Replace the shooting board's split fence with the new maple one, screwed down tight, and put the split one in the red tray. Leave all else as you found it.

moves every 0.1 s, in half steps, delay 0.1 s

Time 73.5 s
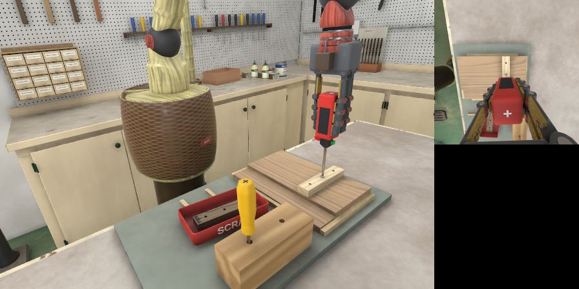C524 R562555396501600499560499420041e500422455

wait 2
R494506501498492499500
R496504499497484500500
R496502499499486502500
hold
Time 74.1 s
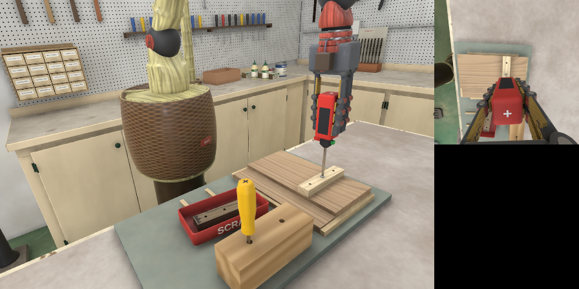C524 R562555396501600499565499424041e500422455

hold
hold
R494494501
R494484501
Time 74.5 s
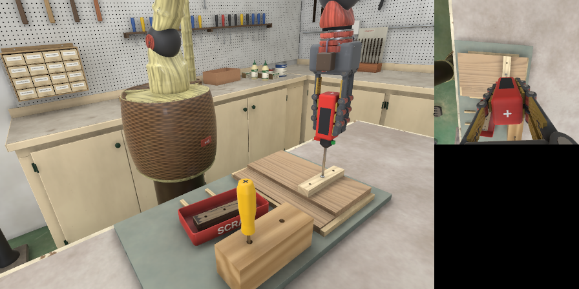C524 R562555396501600499566499425041e500422455

R494470501
R493458497
R476460478
R456468452500502500500
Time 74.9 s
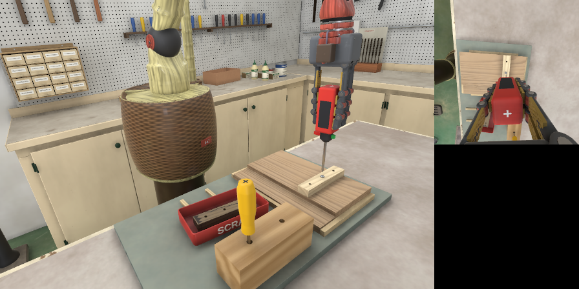C524 R561550396500600499566499425041e498420457

R438478424501504498500
R429486410500506500500
R421490406500506500500
R423490410499506502500
